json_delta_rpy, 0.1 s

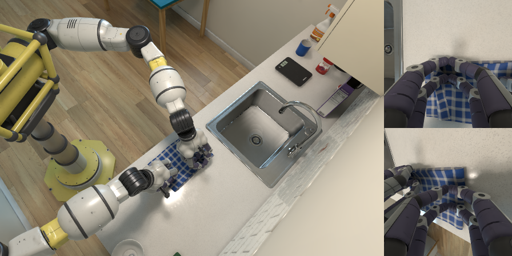R 837 -67 939, 27 45 -85, -43 -73 -53, 0, tips 30 -8 234, 29 10 234, -29 9 233, -29 -9 233. L 968 52 948, 37 -7 -93, -50 -86 -13, 0, tips 30 12 234, 29 -10 235, -29 -10 234, -29 12 234. Camera 961 -421 2160, -6 47 -88, 96 28 8

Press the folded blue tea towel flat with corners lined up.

{"right": {"position": {"x": 0.0, "y": 0.1, "z": 0.0}}, "left": {"position": {"x": -4.1, "y": 1.4, "z": -0.1}}}
